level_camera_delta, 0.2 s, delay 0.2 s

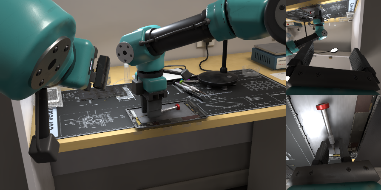R 10 375 837, 0 100 0, 40 0 -92, 29. L -111 130 437, -2 42 91, -98 -20 7, 94. Camera 393, -1 37 93, 100 4 0

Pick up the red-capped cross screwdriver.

R500505500500500500471 L500500500
